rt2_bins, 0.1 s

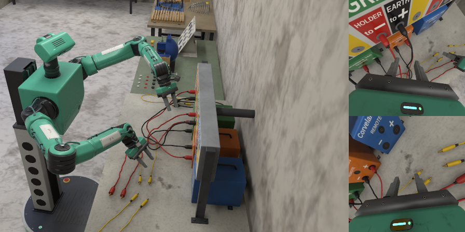R 601 -219 130, 59 1 -81, -46 -82 -34, 43. L 676 39 301, 41 -30 -86, -60 -80 0, 42. Base. Camera 829 -1434 1287, -8 81 -58, 99 14 7

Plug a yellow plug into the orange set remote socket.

0 128 128 128 128 128 128 156 128 128 128 128 128 128 157 128 148 116
